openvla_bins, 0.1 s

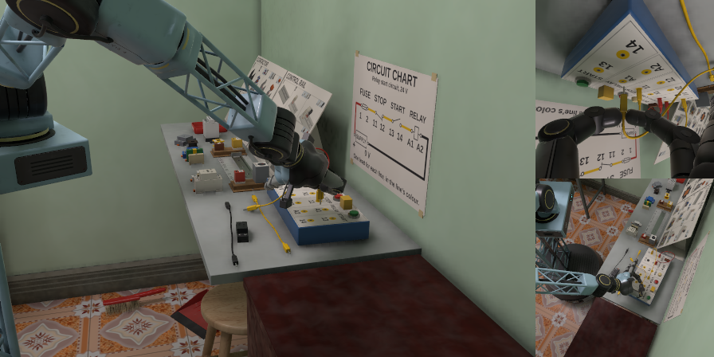R 120 19 1286, 40 37 84, -84 -21 50, 3, tips 0 -16 158, 30 123 158, 0 11 160, -30 126 155. Camera 565, 0 -94 -34

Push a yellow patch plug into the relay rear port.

131 129 132 128 128 128 0 128 128 128 128 128 128 128 128 128 128 128 128
